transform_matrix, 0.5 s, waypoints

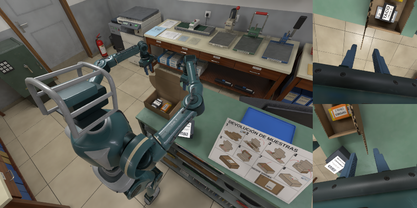R 603 -129 1106, 2 5 -100, 100 -3 2, 40. L 606 197 1108, 3 -6 -100, -100 2 -3, 39. Base. Camera -49 -433 1786, 47 44 -76, 58 -81 -10
right matrix: 0.029 0.999 0.017 0.603 0.998 -0.030 0.047 -0.129 0.047 0.016 -0.999 1.106; gripper: 0.040
left matrix: -0.027 -0.999 0.029 0.606 -0.998 0.025 -0.065 0.197 0.064 -0.031 -0.997 1.108; gripper: 0.039
base: 0.000 0.000 0.000

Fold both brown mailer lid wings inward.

right matrix: 0.029 1.000 -0.007 0.609 0.998 -0.029 0.048 -0.127 0.048 -0.009 -0.999 1.053
left matrix: -0.024 -1.000 0.004 0.617 -0.998 0.024 -0.057 0.200 0.057 -0.005 -0.998 1.053
